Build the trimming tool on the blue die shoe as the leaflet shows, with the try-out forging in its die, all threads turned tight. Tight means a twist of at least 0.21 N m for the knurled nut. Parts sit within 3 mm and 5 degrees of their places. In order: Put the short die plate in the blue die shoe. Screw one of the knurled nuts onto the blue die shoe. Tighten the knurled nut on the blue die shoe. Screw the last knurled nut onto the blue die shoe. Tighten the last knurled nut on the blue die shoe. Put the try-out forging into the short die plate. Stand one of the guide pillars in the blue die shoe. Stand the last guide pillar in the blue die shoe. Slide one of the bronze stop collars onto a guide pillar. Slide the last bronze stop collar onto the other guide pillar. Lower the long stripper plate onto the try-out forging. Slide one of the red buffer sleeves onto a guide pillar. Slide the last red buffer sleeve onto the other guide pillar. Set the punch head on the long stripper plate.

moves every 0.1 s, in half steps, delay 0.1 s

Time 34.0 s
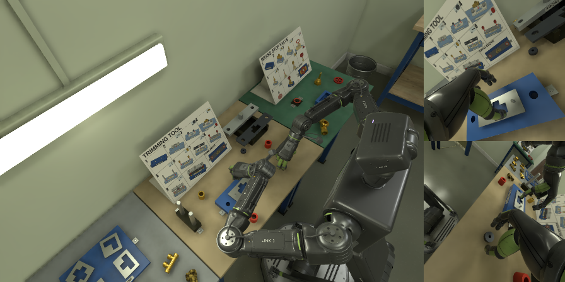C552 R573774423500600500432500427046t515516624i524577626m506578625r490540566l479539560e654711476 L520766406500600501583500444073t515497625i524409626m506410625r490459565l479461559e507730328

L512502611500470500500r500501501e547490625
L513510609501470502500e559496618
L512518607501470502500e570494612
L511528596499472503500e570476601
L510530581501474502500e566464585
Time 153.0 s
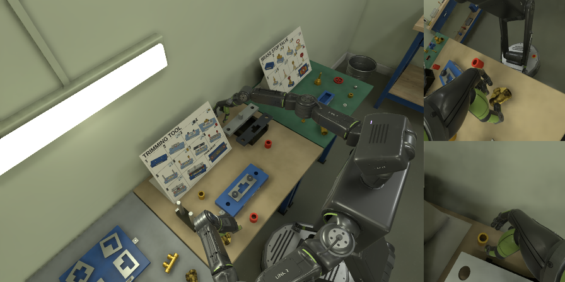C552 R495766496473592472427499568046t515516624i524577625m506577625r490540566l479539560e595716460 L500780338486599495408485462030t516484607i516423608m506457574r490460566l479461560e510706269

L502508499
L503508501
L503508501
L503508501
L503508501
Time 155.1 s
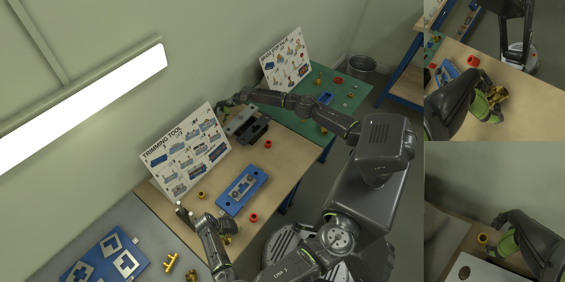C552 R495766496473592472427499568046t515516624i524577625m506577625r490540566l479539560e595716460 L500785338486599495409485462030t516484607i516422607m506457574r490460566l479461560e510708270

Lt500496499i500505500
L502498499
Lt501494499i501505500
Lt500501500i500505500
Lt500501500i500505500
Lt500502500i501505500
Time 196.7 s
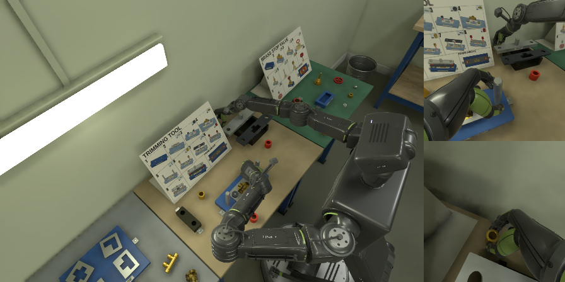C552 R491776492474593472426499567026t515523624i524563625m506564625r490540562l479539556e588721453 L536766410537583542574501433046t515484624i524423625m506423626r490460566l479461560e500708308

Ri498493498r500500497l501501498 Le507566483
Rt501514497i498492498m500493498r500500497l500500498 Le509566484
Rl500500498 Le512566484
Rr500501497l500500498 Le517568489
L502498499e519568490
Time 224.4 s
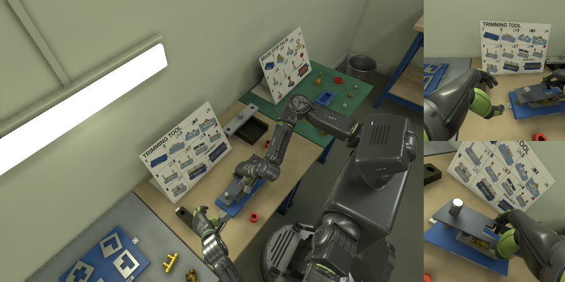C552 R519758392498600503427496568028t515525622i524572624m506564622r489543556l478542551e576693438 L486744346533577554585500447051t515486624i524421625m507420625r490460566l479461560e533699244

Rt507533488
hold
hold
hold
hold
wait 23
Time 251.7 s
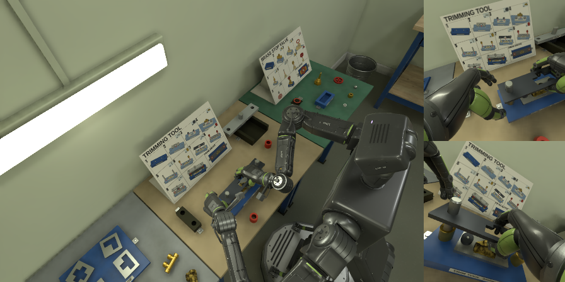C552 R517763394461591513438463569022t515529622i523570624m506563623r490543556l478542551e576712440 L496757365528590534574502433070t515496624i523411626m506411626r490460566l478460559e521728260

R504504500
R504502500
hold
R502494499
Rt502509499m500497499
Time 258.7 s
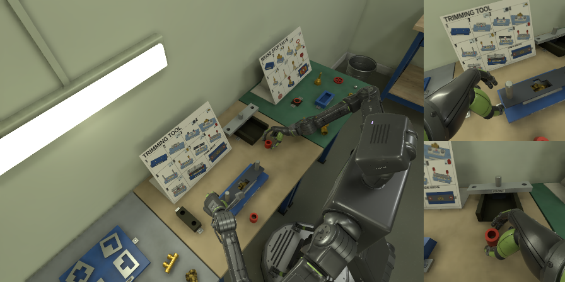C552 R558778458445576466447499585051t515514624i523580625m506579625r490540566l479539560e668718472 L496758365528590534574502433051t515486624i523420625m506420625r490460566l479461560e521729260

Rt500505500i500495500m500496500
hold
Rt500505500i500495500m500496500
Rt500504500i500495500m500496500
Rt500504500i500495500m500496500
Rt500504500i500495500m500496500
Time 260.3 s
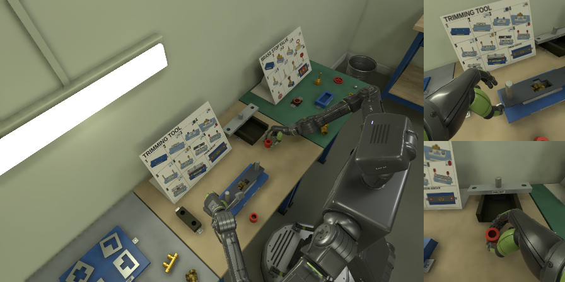C552 R558776458445576466446499584029t515525624i524568625m506569625r490540563l479539557e668718472 L496758365528590534574502433051t515486624i523420625m506420625r490460566l479461560e521729260

R485420467500482500500r500500497l500500498
R476404451500476500500r500500497l500500498
R471400438500474500500
R468400431500472500500r500501497l500501498
R466406428498472501500e449474514
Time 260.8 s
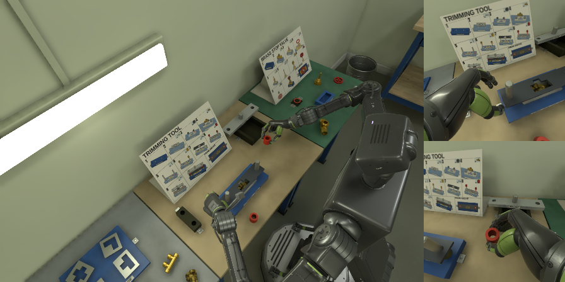C552 R552753446452576457432498573029t515525624i524568625m506569625r490540559l479540553e666712473 L496758365528590534574502433051t515486624i523420625m506420625r490460566l479461560e521729260

R460416417498472501500e432472516
R457436407500472500500t502516496r500501499l500501499e412476513
R453462400500470500500e400488508
R453486405498472501500e403500502
R467508427498480501500r499501499e429506499
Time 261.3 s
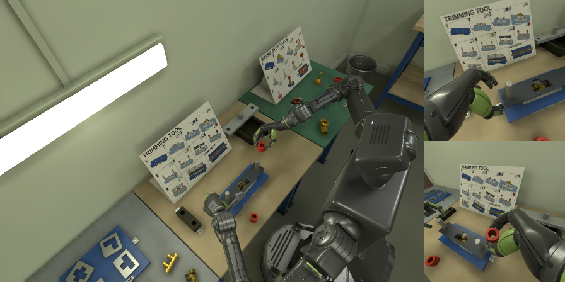C552 R540737419467576444413499550029t515525624i524568625m506569625r490542557l478541551e641707477 L495758365528590534574502433051t515486624i523420625m506420625r490460566l479461560e521729260

R482516453
R493512479
hold
hold
hold
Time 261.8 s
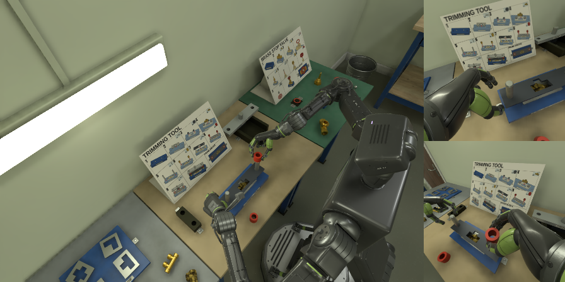C552 R537740413469576443411499546029t515525624i524568625m506569625r489542556l478542551e634708476 L496758365528590534574502433051t515486624i523420625m506420625r490460566l479461560e521729260

hold
hold
hold
R504500500
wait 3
R505504497504498500500
R506510494509498500500
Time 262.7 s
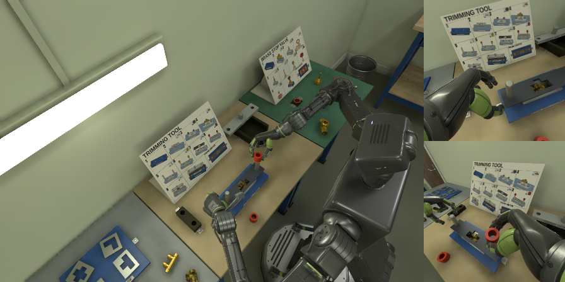C552 R537740413469576443411499546029t515525624i524568625m506569625r489542556l478542551e635708476 L495758365528590534574502433051t515486624i523420625m506420625r490460566l479461560e521729260

hold
R504502498
hold
hold
hold
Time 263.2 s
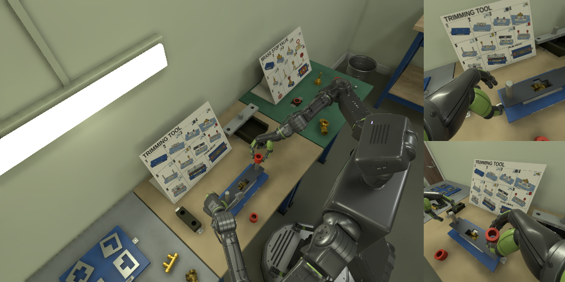C552 R538742412470578446411497546029t515525624i524568625m506569625r489542556l478542551e634709476 L495758365528590534574502433051t515486624i523420625m506420625r490460566l479461560e521729260

R502498499
R502500499502500499500
R502504499
R502506499
R502508499
R502510499
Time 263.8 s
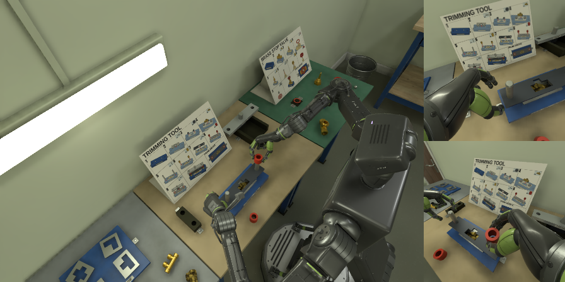C552 R537743412470579446411497546029t515525624i524568625m506569625r489542556l478542551e633709476 L495758365528590534574502433051t515486624i523420625m506420625r490460566l479461560e521729260

R503508501
R503504501
hold
hold
hold
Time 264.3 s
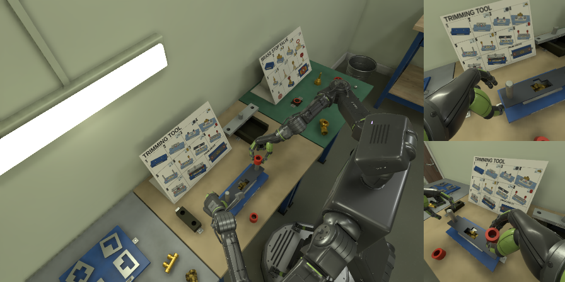C552 R537745412470579446411497546029t515525624i524568625m506569625r489542556l478542551e633710476 L495758365528590534574502433051t515486624i523420625m506420625r490460566l479461560e521729260

R504516498t503516496m499492497
R504534498501500502500
R502542499
R502544499
R504536500498500501500
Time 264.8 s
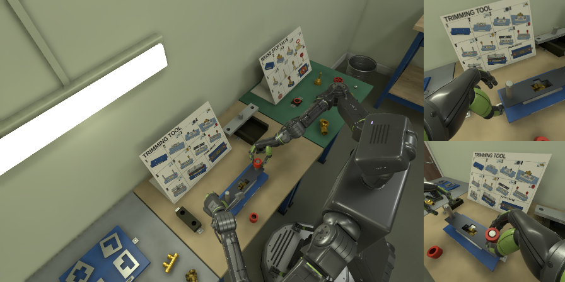C552 R537754412470579446411497546029t517524624i524568625m506568625r489542556l478542551e633716476 L495758365528590534574502433051t515486624i523420625m506420625r490460566l479461560e521729260

R504528498
R504524498t500516496
R504520498e499508498
R504512498e497502499
hold
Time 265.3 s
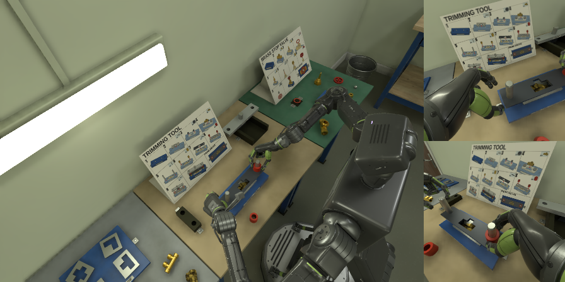C552 R537760412469578446411497546029t516525624i524568625m506569625r489542556l478542551e634719475 L495758365528590534574502433051t515486624i523420625m506420625r490460566l479461560e521729260

hold
hold
R503498501t501512497i499493498m500494498 L508498482500506500500
Rt500504499i500498499m500498499 L519500463501516497500
R503496501t500499500i500501500m500501500 L534502445502530495500
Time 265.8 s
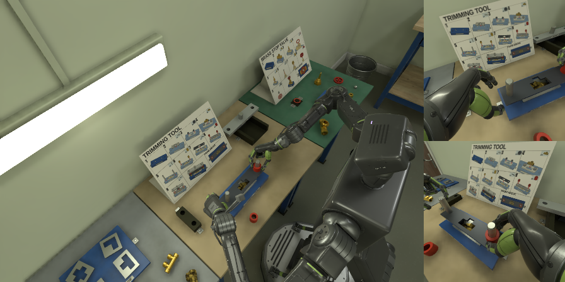C552 R537760412469578446411497545029t516524624i524568625m506569625r489542556l478542551e634719475 L497758361531590532570502429051t515486624i523420625m506420625r490460566l479461560e523725256

R503496501t500497500i500503500m500503500 L548508438502540495500
R504496503t500495500i500505500m500505500 L569518456502544495500
R505492504t500483500i500519500m500518500r500500503l500499502 L583530481502544495500
R511476517t499480500i500521500m500520500r500499504l501498505 L582538504502540495500
R515462533502502499500t499485500m500515500r500498507l500499504 L571538518500532496500
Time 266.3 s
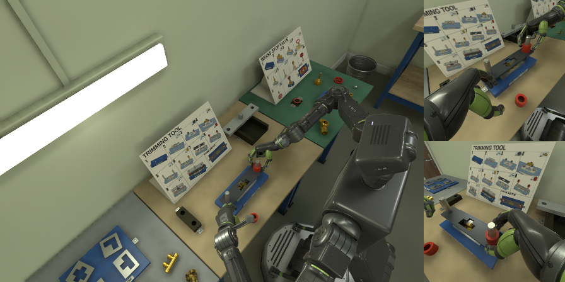C552 R539758413469578446411497546061t516509625i524585626m506585625r490542559l478540553e636717476 L516764351545587519539500408051t515486624i523420625m506420625r490460566l479461560e528717249

R508460553509504495500i499506500r500500504 L552536517498518496500
R499466571515506490500t500498500r500501503l500500502 L534530509499508498500
R489478590517508486500r500500502 L518516504
R482486601519510485500r500500502e499460503
R479488604521510484500l501500502
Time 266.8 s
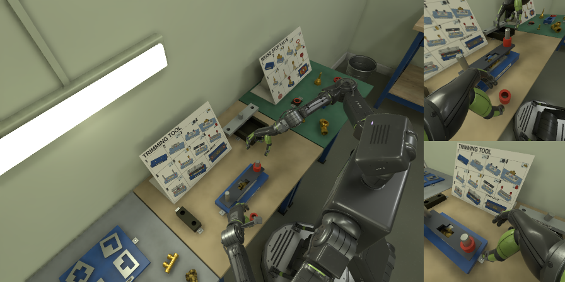C552 R538751432473586457414498550074t515502624i523591626m506591625r490541564l478540557e640709477 L524771354548587514530499405051t515486624i523420625m506420625r490460566l479461560e527724251

R477488605523510483500r500500501 L500498500
R477490605521510484500r500499501
R477490605521510484500l500499501
R479490604521510484500r500499501 L502498499
R479490604524512485500
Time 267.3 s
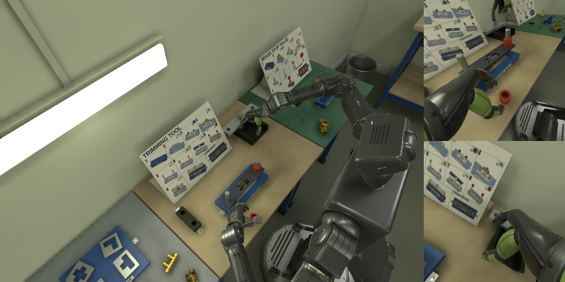C552 R531749462484596476419501558074t515502624i523591626m506591625r490540566l478539559e635702477 L524771354548587514530499405051t515486624i523420625m506420625r490460566l479461560e527724251

R477490605524512485500e460480492
R476492604523510483500e449480489
R480494593522510486500
R484502579520510487500
R490514553
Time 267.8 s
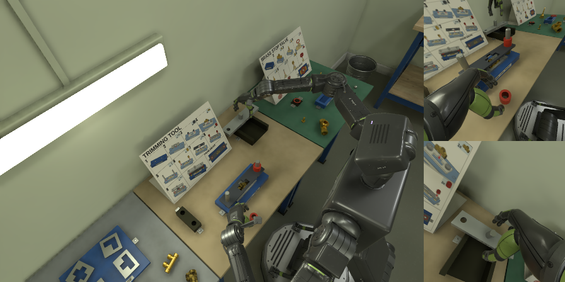C552 R526747490497600497425500566074t515502624i523591626m506591625r490540566l478539559e624698474 L523771354548587514530499405051t515486624i523420625m506420625r490460566l479461560e527724251

R495524528
R501518511503500501500
R501506502
hold
hold
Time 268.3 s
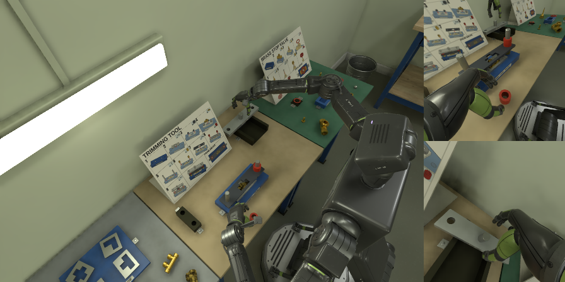C552 R524751496500600500426499568074t515502624i523591626m506591625r490540566l478539559e620700473 L524771354548587514530499405051t515486624i523420625m506420625r490460566l479461560e527724251

hold
hold
L514520506502500499500
L526542511504502498500
L531548511
L524540507
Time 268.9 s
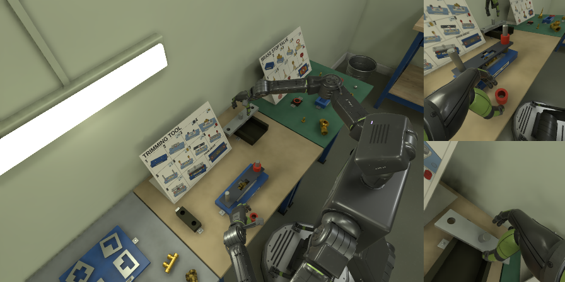C552 R524751496499600500426499568074t515502624i523591626m506591625r490540566l478539559e620700473 L527777355549586515529500404051t515486624i523420625m506420625r490460566l479461560e528727252

L516522505
L507506501
hold
hold
Lt500495500i500505500m500504500
hold
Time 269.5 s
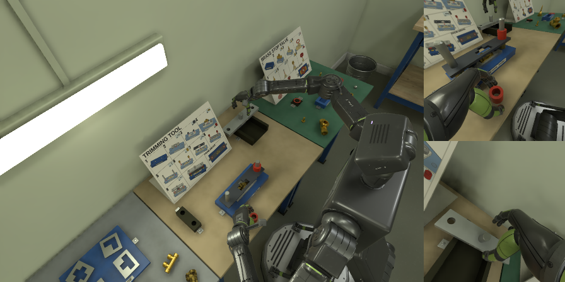C552 R524751496499600500426499568074t515502624i523591626m506591625r490540566l478539559e620700473 L529781356549586515529500404050t515485624i523421625m506421625r490460566l479461560e528730253

Lt500495500m500504500
Lt500496500i500504500m500504500
Lt500497500i500504500m500504500
Lt500497500i500504500m500504500
Lt500497500i500504500m500504500
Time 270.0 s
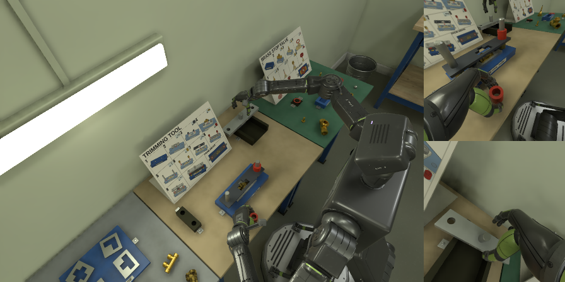C552 R524751496499600500426499568074t515502624i523591626m506591625r490540566l478539559e620700473 L529781356549586515529500404037t515479624i523428625m506427625r490460566l479461560e528730253

Lt500497500i500504500m500504500
Lt500496500i500504500m500504500
Lt500501500i500499500m500504500
Lt500497500i500501500m500501500
Lt500490498i500504499m500503499r500499498l500499498
Lt501484496i499507498m500505498r500500497l501500497
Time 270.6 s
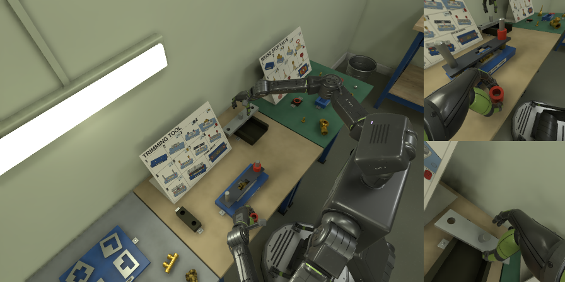C552 R524751496499600500426499568074t515502624i523591626m506591625r490540566l478539559e620700473 L529781356549586515529500404032t515478625i524430625m506431625r490460566l479461560e528730253

Lt501488497i499505499m500504498l501499497
L502492499t501488498i499507499m500506498r500500497l501499497
L502482499r500500497
L496456502500494500500r500500497l500500498
L486426508500484500500r500500497l500500498
